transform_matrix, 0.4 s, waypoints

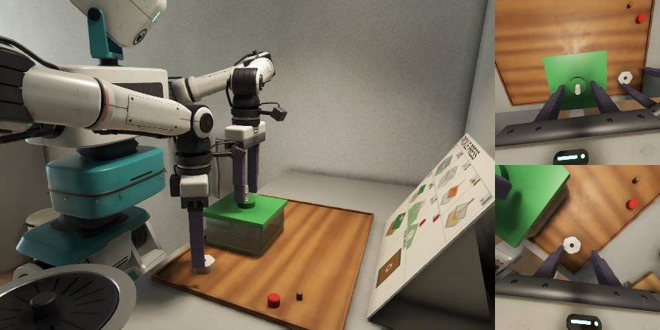R 368 -124 58, 0 0 -100, 50 -87 0, 68. L 400 58 124, 0 0 -100, -4 -100 0, 64. Base. Camera 672 -618 390, -36 90 -26, 93 37 0
right matrix: 0.866 0.500 -0.001 0.368 0.500 -0.866 0.004 -0.124 0.002 -0.004 -1.000 0.058; gripper: 0.068
left matrix: 0.999 -0.043 -0.001 0.400 -0.043 -0.999 0.000 0.058 -0.001 0.000 -1.000 0.124; gripper: 0.064
base: 0.000 0.000 0.000

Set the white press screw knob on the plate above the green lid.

right matrix: 0.866 0.500 0.000 0.368 0.500 -0.866 0.005 -0.105 0.002 -0.004 -1.000 0.028
left matrix: 0.999 -0.042 0.000 0.401 -0.042 -0.999 0.000 0.108 0.000 0.000 -1.000 0.179
